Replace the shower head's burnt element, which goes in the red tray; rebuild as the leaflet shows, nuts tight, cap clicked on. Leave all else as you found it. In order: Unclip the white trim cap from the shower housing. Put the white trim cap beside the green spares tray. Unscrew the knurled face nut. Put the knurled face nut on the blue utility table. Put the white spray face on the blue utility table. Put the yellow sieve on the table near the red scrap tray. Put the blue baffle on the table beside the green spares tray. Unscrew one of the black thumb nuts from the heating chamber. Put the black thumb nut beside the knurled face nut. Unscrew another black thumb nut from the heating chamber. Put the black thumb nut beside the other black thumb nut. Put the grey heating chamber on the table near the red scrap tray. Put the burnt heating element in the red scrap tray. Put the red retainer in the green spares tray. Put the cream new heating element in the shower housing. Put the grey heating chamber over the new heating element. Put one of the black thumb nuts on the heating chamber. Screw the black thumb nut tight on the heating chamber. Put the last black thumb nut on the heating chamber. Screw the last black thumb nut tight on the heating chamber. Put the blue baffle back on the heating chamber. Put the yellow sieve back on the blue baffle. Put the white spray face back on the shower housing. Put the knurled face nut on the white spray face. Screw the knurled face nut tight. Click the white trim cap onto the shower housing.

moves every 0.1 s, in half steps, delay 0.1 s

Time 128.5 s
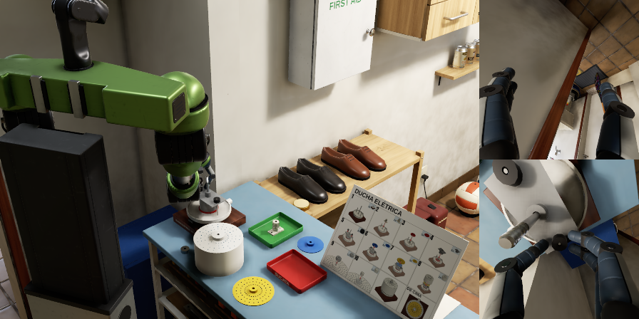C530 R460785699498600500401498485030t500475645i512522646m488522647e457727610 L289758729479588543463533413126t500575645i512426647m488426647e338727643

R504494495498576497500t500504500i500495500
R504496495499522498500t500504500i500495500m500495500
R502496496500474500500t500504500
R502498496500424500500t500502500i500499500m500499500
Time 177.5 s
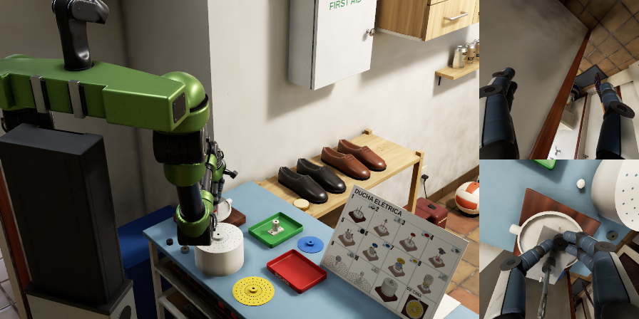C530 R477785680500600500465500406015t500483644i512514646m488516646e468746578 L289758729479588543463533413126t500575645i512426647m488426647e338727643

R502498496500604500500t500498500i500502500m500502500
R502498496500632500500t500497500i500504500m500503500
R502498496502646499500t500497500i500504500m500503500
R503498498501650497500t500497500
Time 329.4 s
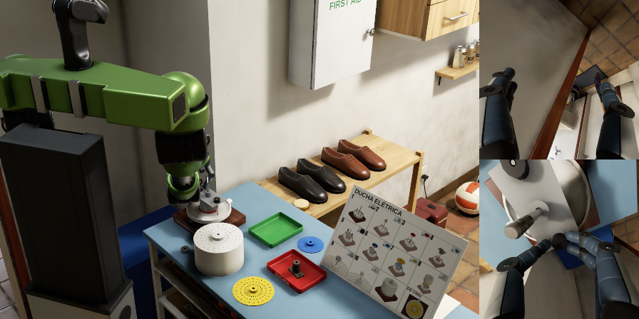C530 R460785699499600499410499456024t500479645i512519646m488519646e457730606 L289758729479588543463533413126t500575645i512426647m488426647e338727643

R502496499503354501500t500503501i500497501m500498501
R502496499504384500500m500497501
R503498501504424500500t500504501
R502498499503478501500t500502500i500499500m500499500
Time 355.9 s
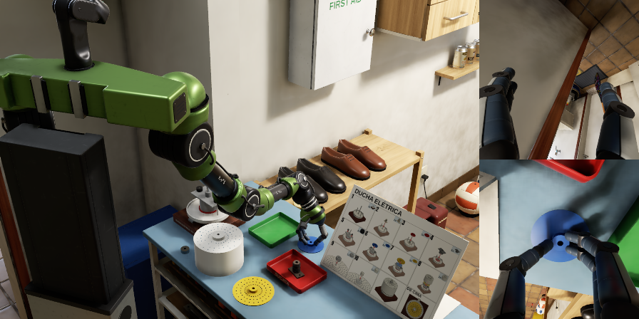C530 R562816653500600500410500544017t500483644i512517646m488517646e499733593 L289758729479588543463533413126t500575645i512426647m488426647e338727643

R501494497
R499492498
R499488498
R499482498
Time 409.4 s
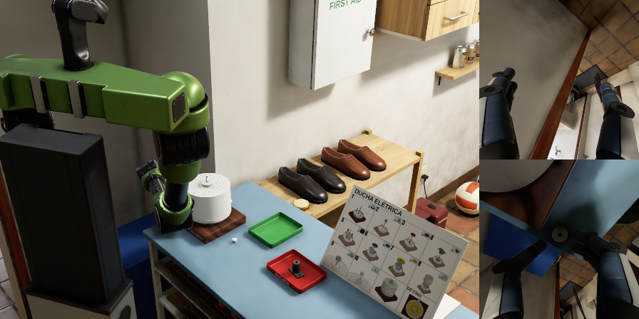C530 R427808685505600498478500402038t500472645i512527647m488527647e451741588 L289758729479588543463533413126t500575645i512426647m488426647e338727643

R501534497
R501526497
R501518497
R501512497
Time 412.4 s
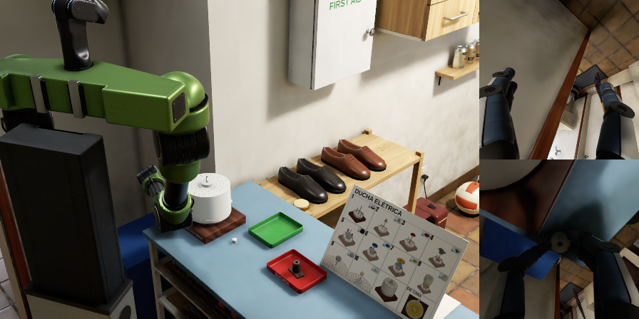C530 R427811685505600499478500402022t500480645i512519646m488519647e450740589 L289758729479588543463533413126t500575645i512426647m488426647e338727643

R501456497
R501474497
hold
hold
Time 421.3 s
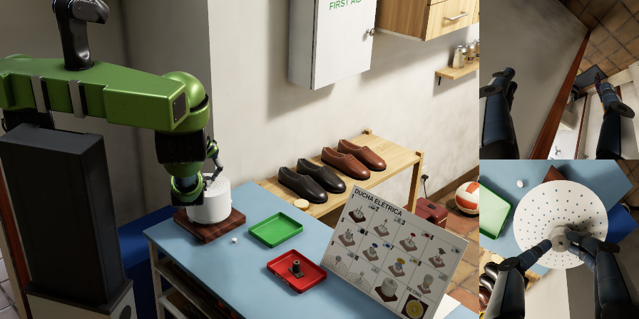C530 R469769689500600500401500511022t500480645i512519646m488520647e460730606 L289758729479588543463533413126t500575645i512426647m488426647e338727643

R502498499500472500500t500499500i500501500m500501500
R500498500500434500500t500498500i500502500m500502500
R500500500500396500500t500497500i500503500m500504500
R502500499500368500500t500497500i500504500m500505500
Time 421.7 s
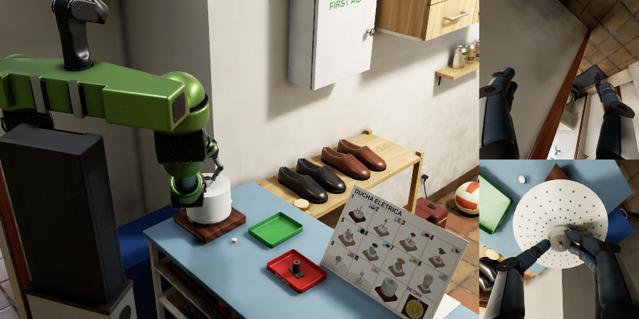C530 R469769690500600500400500498026t500478645i512521647m488521647e460732605 L289758729479588543463533413126t500575645i512426647m488426647e338727643

R502500496502354499500t500497500m500504500
R502498496502350499500t500499500
R501498497503354498500t500503501i500496500m500494500
R502496499504386500500i500495500m500494500
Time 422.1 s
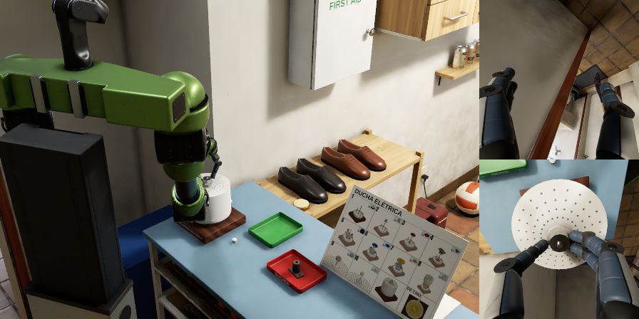C530 R468769690500600499427499431033t500475645i512524647m488525647e462738595 L289758729479588543463533413126t500575645i512426647m488426647e338727643

R503498501504424500500t500504500
R503498501503480501500i500499499m500498499
R503498498501526502500t500507497i500495498m500494498
R502498496501576502500t500512495i500490496m500489496
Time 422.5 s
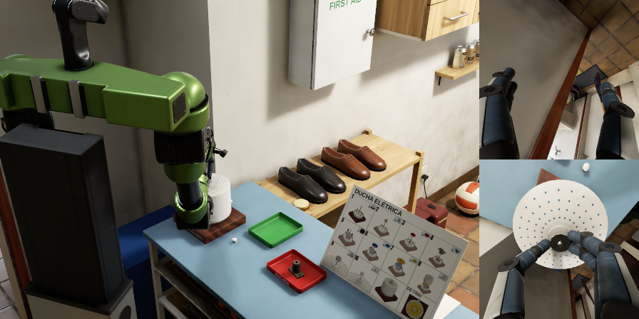C530 R468769690500600500469500405026t500478645i512521647m488521647e465741591 L289758729479588543463533413126t500575645i512426647m488426647e338727643

R502498496501612502500t500515494i500487496m500487495
R502498496500636500500t500509497i500492498m500491497
R502496496500648500500t500510497
R502496496499652498500t500511496i500491498m500490497
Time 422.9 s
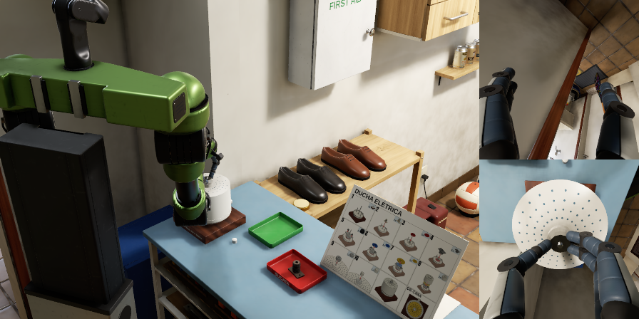C530 R469769690499600500428499430022t500481644i512519646m488519646e463739594 L289758729479588543463533413126t500575645i512426647m488426647e338727643

R502496496501644497500t500509497i500493498m500492498
Rt500503499i500498499m500497499
R501498497501536497500t500499500i500501500m500501500
R502498499499462498500t500498500i500502500m500502500
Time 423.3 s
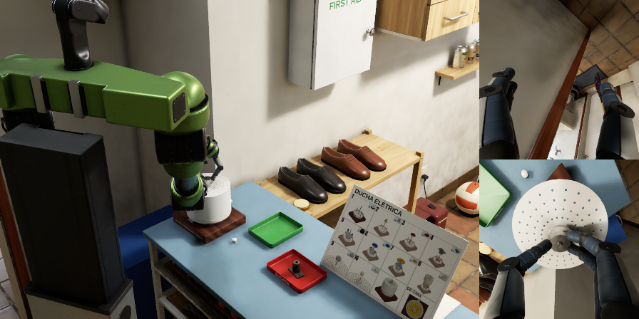C530 R469769689500600501400500498022t500480644i512520646m488519646e460732604 L289758729479588543463533413126t500575645i512426647m488426647e338727643

R502498499500406500500t500497500i500503500m500503500
R501498497500370500500t500497500i500503500m500503500
R501498497500354500500m500503500
R501498497502350499500
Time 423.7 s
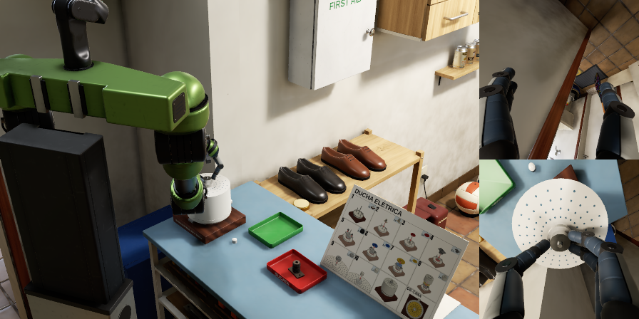C530 R469769690499600500406499466029t500477645i512523646m488522646e461735600 L289758729479588543463533413126t500575645i512426647m488426647e338727643

R502498499503354498500t500502501i500497500m500496500
R502498499503384498500t500503501i500496500
R502496499504424500500m500495500
R502496499503478501500t500500501i500501500m500499500
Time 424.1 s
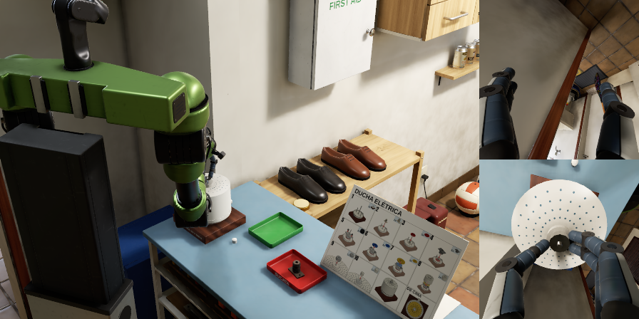C530 R468769690500600499457499410028t500477645i512522646m488521647e464740592 L289758729479588543463533413126t500575645i512426647m488426647e338727643

R502498496503526501500t500505498i500497499m500496499
R502500496501576502500t500511496i500492498m500492497
R502500496500614500500t500513495i500490497m500490496
R502498496500638500500
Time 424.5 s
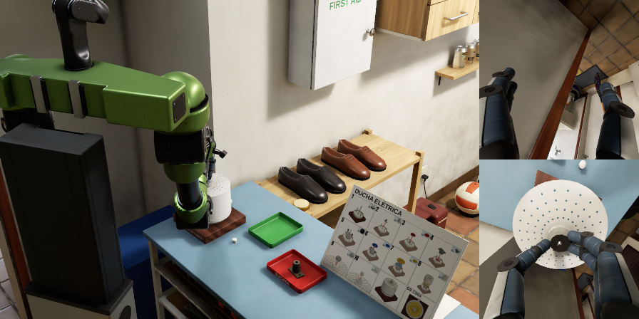C530 R468769690500600500456500410024t500479645i512520646m488520647e464741591 L289758729479588543463533413126t500575645i512426647m488426647e338727643

R502498496500648500500t500513495i500492497m500490496
R502498496502652499500t500513495i500491497m500489497
R502496496501644497500t500510496i500493498m500492497
Rt500503499i500498499m500497499
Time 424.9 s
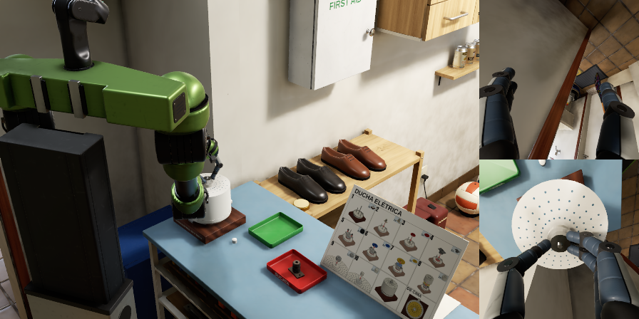C530 R469770690499600500407499464023t500480645i512519646m488519646e461736599 L289758729479588543463533413126t500575645i512426647m488426647e338727643

R501496497499536498500t500499500i500501500m500501500
R501498497499462498500t500498500i500502500m500502500
R501498497500406500500t500497500i500503500m500503500
R501498497500370500500t500497500i500503500m500503500
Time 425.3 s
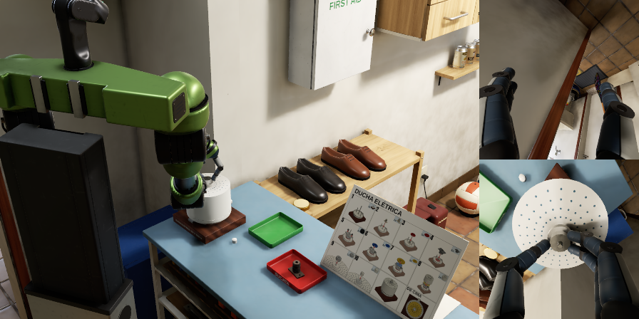C530 R469769690500600501400500497026t500478645i512521646m488520646e460732604 L289758729479588543463533413126t500575645i512426647m488426647e338727643

R502498496502354499500
R503498498502350499500i500502500m500503500
R502498499503356498500t500503501i500497501m500497501
R503498501503386498500
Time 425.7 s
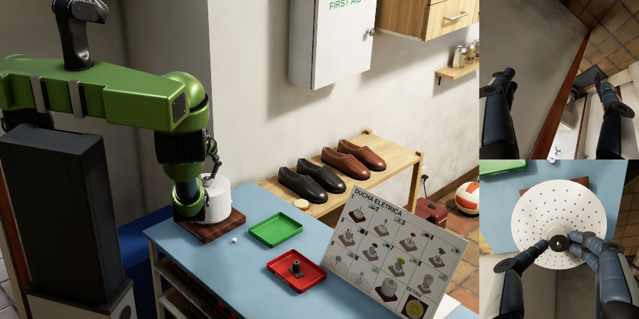C530 R468769690499600499427499431032t500475645i512524646m488523646e462738595 L289758729479588543463533413126t500575645i512426647m488426647e338727643

R503498501504424500500t500504501
R502496499503478501500t500501500i500499500m500499500
R502498496501526502500t500504499i500497499m500496499
R502498496501576502500t500509497i500492498m500492497
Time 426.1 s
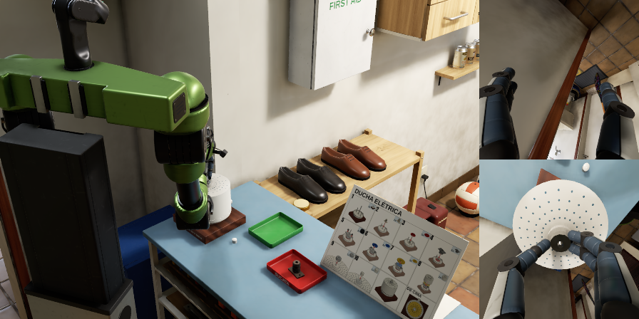C530 R468769690500600500469500405026t500478646i512522647m488521647e465741591 L289758729479588543463533413126t500575645i512426647m488426647e338727643

R502500496501612502500t500513495i500489497m500488496
R502498496500636500500t500510496i500493498m500491497
R502498496500648500500t500511496i500493497m500491497
R501498497499652498500t500512496i500491497m500490497
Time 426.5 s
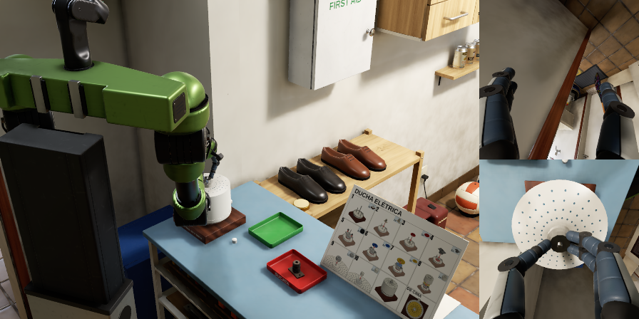C530 R469770690499600500428499430022t500480645i512519646m488519646e463739594 L289758729479588543463533413126t500575645i512426647m488426647e338727643

R502496496501646497500t500514494i500490496m500489496
R502496496501608497500t500513495i500490497
hold
R501496497499528498500
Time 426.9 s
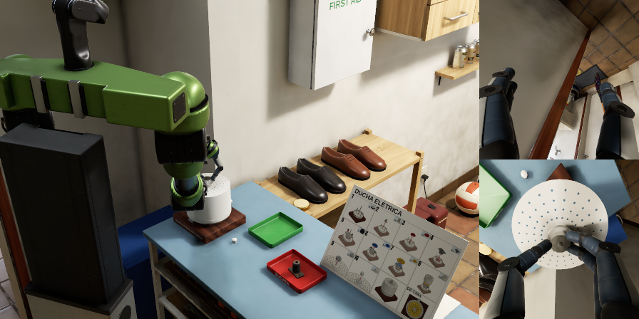C530 R469770689499600501400499500021t500481644i512519646m488519646e460732604 L289758729479588543463533413126t500575645i512426647m488426647e338727643

hold
hold
R502496499500500500500t500508497i500494498m500493498
R502496499500498500500t500506498i500495498m500495498
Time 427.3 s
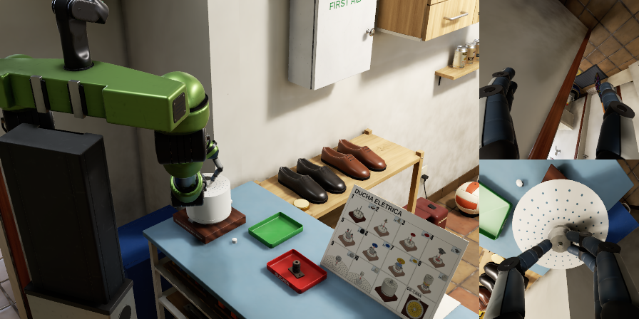C530 R469770689500600500401500512021t500481644i512519646m488519646e460731606 L289758729479588543463533413126t500575645i512426647m488426647e338727643

R502496499500488500500t500502499i500498499m500498499
R502498499500470500500t500499500i500501500m500501500
R502498499500434500500t500498500i500502500m500502500
R501498497500396500500t500497500i500503500m500503500
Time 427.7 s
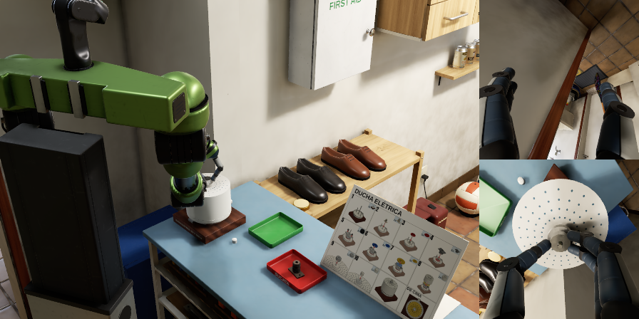C530 R469769690500600500400500503025t500479645i512521646m488520646e460731606 L289758729479588543463533413126t500575645i512426647m488426647e338727643

R501498497500368500500t500497500i500503500m500504500
R501498497502354499500
R501498497502350499500
R503498498503356498500t500502501i500496500m500496500
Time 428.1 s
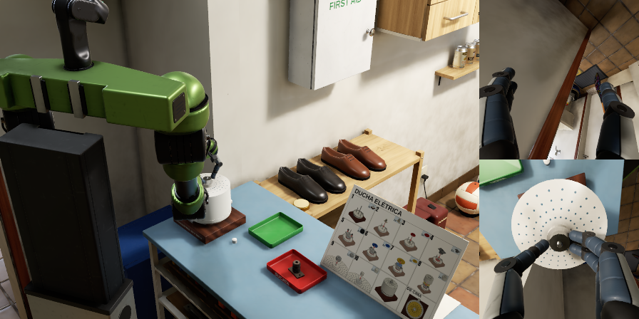C530 R468769690499600499421499439031t500476645i512524646m488524646e461737598 L289758729479588543463533413126t500575645i512426647m488426647e338727643

R503498498504386500500t500503501
R502498499504424500500t500503501
R502498499503478501500t500500501i500499500m500499500
R502498499501526502500t500505498i500496499m500497499
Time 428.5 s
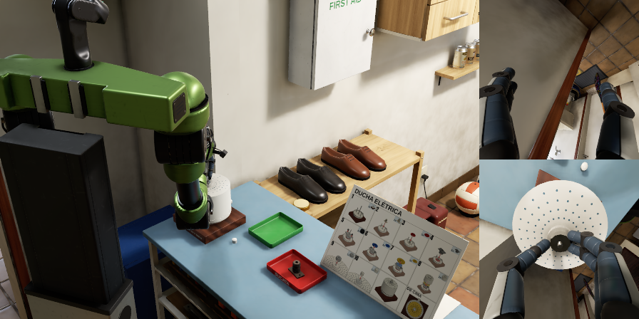C530 R468769690500600500468500405026t500478646i512521647m488520647e465741591 L289758729479588543463533413126t500575645i512426647m488426647e338727643

R502500496501576502500t500511495i500491497m500492497
R502500496501612502500t500515493i500488496m500488496
R502498496500636500500
R502496496500648500500t500514495i500489497
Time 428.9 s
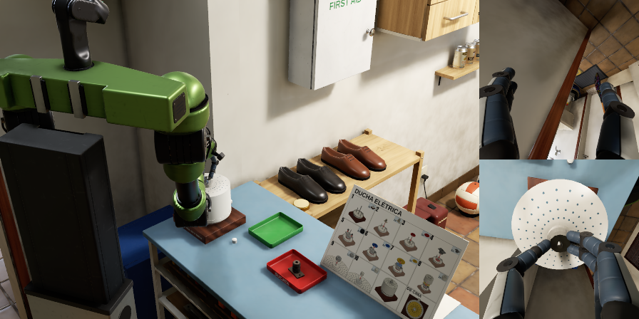C530 R469770690499600500435499424022t500480644i512520646m488519646e463740593 L289758729479588543463533413126t500575645i512426647m488426647e338727643

R502496496501652497500t500511497i500491498m500492498
R502496496501644497500t500509497i500493498m500493498
Rt500503499i500497499m500498499
R502496496499534498500t500499500i500501500m500501500
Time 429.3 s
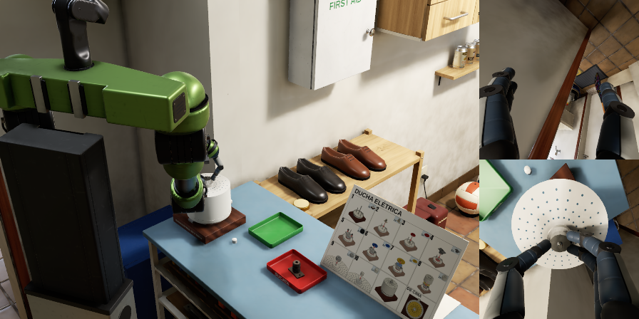C530 R469770690499600501400499492023t500479644i512520646m488518646e460734602 L289758729479588543463533413126t500575645i512426647m488426647e338727643

R501498497499460498500t500498500i500502500m500502500
R502498499500406500500t500497500i500503500m500503500
R501498497500370500500
R502498496502356499500
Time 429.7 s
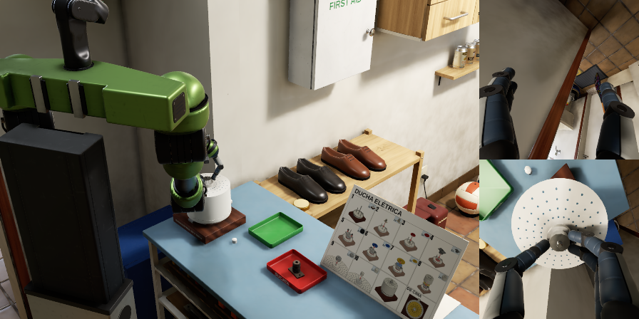C530 R468770690499600500403499475028t500477644i512522646m488521646e460733602 L289758729479588543463533413126t500575645i512426647m488426647e338727643

R502498496502350499500i500502500m500503500
R502498499503356498500t500502501i500497501m500497501
R503498501503384498500
R503498501504424500500t500503501i500496500
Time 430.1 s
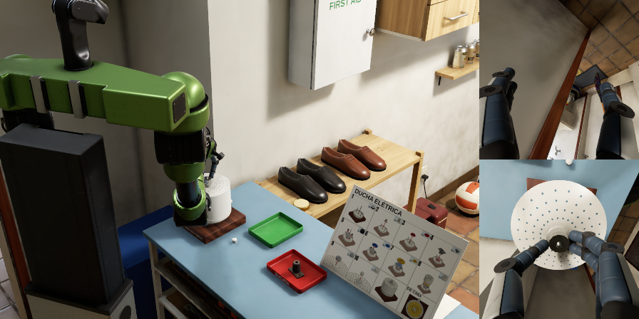C530 R468770690500600499450499414029t500476645i512523647m488522646e463739593 L289758729479588543463533413126t500575645i512426647m488426647e338727643

R502496499504478500500t500504501i500496500m500497500
R502498496503526501500t500503499i500497499m500497499
R504498495501576502500t500508497i500492497m500492497
R502500496499614503500t500512495i500489496m500489496
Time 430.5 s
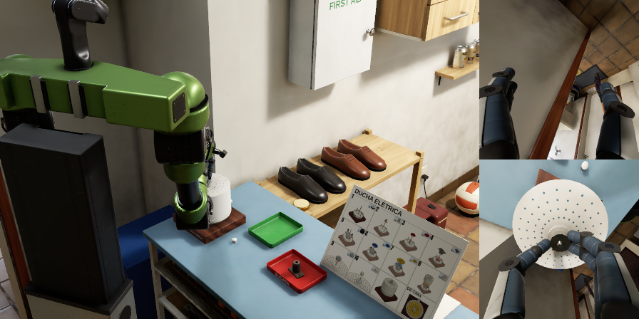C530 R468769690500600501461501408025t500479646i512520647m488521647e465741591 L289758729479588543463533413126t500575645i512426647m488426647e338727643

R502498496500638500500t500509497i500493498m500491497
R503498498500648500500t500510496i500493498m500490497
R502496496501652497500t500511496i500491498m500489497
R502496496501644497500t500509497i500493498m500491498
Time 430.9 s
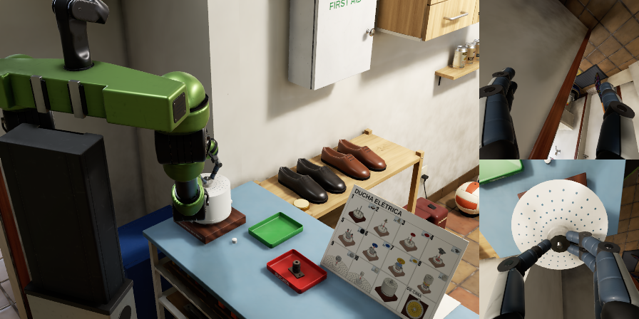C530 R469770690499600500411499455022t500480645i512519646m488519646e462737597 L289758729479588543463533413126t500575645i512426647m488426647e338727643

R502496496501596497500t500503499i500497499m500497499
R502496499499534498500t500499500i500501500m500501500
R502498499499460498500t500497500i500502500m500502500
R502498499500406500500t500496500i500503500m500503500
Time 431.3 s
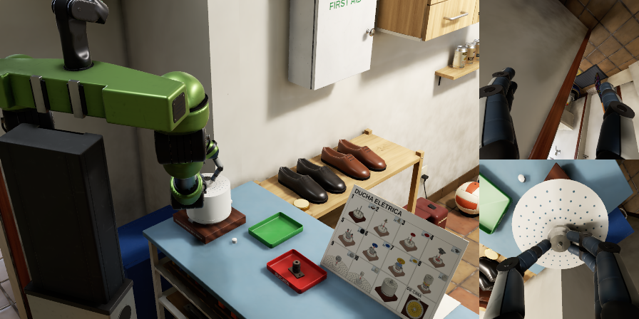C530 R469770690500600501400500501024t500479645i512520646m488520647e460732605 L289758729479588543463533413126t500575645i512426647m488426647e338727643

R501498497500370500500t500496500i500504500m500504500
R501498497500356500500
R501498497502350499500i500503500m500503500
R502498499503356498500t500503501i500496500m500495500
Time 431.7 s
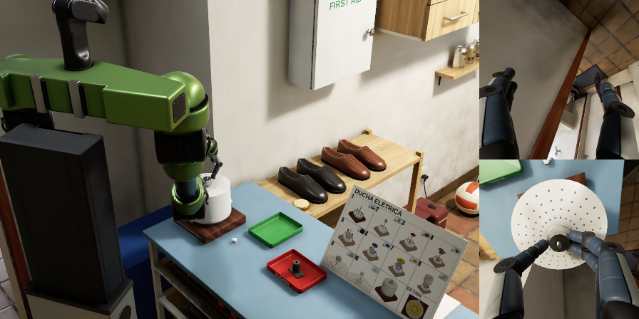C530 R468770690499600499420499439032t500475645i512524647m488524647e462737597 L289758729479588543463533413126t500575645i512426647m488426647e338727643

R502498499503384498500
R503498501504424500500
R502498499503478501500t500502500i500499500m500499500
R503498498503526501500t500506498i500495498m500495498
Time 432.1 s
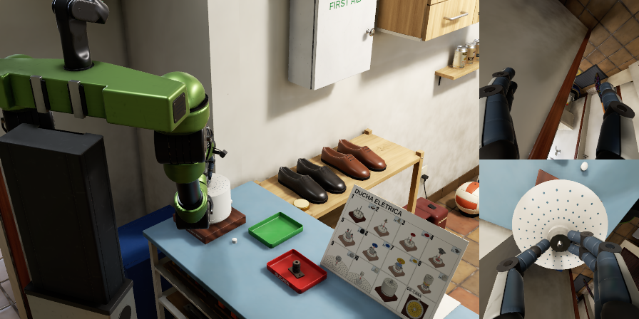C530 R468770690500600500468500405026t500477646i512521647m488520647e465741591 L289758729479588543463533413126t500575645i512426647m488426647e338727643

R502498496501576502500t500511496i500490497m500491497
R502498496500612500500t500515494i500487496m500487496
R502498496500636500500t500510497i500492498m500492498
R502498496500648500500t500510497i500492498m500492498
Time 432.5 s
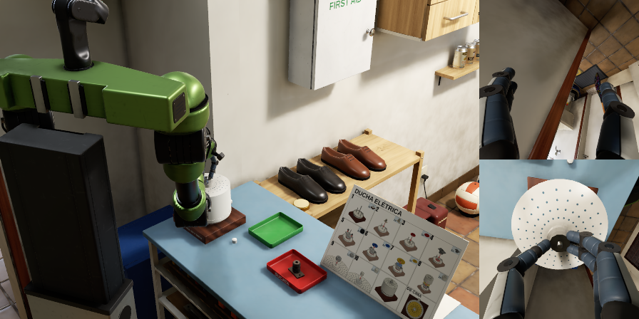C530 R468770690499600500435499424022t500479645i512519646m488518646e463740593 L289758729479588543463533413126t500575645i512426647m488426647e338727643

R502498496502652499500
R502496496501646497500t500512496i500491497m500491497
R502496496501608497500t500513495i500490496m500490496
Rt500515494i500488496m500489496
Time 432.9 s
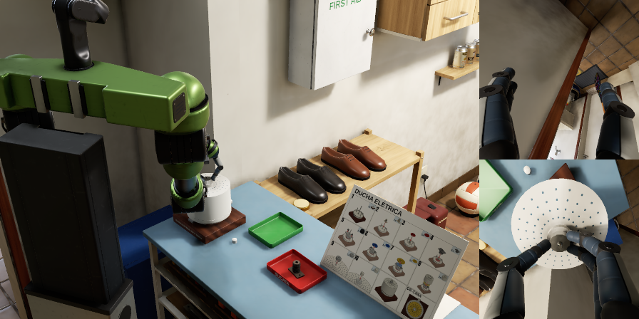C530 R469770690499600501400499493022t500479645i512519646m488518646e460734602 L289758729479588543463533413126t500575645i512426647m488426647e338727643

Rt500512496i500490497m500491497
R502496496t500511497i500492498m500492498
Rt500510497
hold
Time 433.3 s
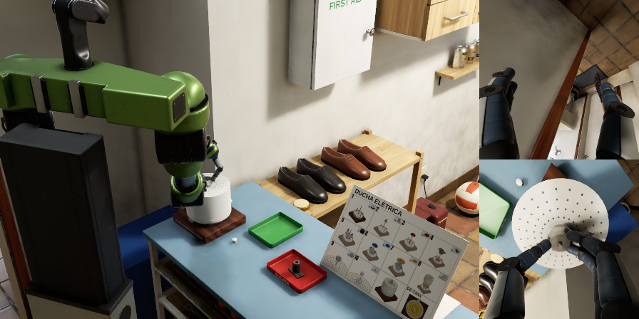C530 R469770690500600501401500511023t500480645i512520646m488518647e460731606 L289758729479588543463533413126t500575645i512426647m488426647e338727643

Rm500492497
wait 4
R502496496500490500500t500505499i500496499m500496499
R501496497500472500500t500499500i500499500m500499500
R501498497500434500500t500498500i500501500m500502500
R501498497500396500500t500497500i500503500m500503500
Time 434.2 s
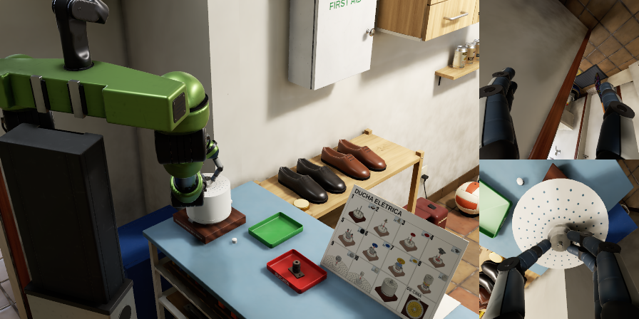C530 R469769690500600501400500507024t500479645i512521647m488519647e460731606 L289758729479588543463533413126t500575645i512426647m488426647e338727643

R502498496500368500500t500497500i500504500m500505500
R502498496502354499500t500497500
R503498498502350499500m500504500
R502498499503354498500t500504501i500495500m500495500
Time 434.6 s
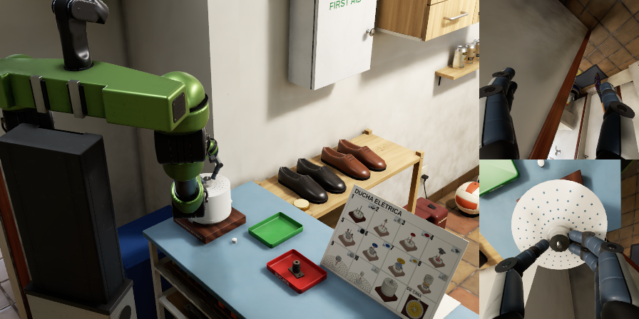C530 R468769690499600499415499448031t500475645i512524647m488523647e462737597 L289758729479588543463533413126t500575645i512426647m488426647e338727643

R503498501503384498500
R502498499504424500500t500505500i500494500
R502498499503480501500t500503499i500497499m500497499
R502498496503528501500t500508496i500494497m500492497
